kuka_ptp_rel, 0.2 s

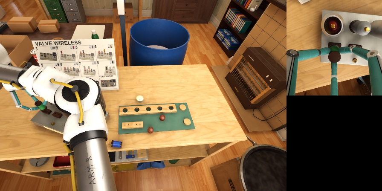R joints 99 16 -91 65 95 -93 -148, 722 -70 121, -1 0 -100, -95 -30 1, 22, tips 0 -17 198, 15 9 199, -16 9 199. Torso joints 329. Base. Camera 185 -302 674, 50 -33 -80, -50 -87 4

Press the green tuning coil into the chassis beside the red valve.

PTP_REL {A1 -0.04, A2 -0.18, A3 0.03, A4 -0.34, A5 -0.05, A6 -0.03, A7 -0.15}
GRIP(7.1)
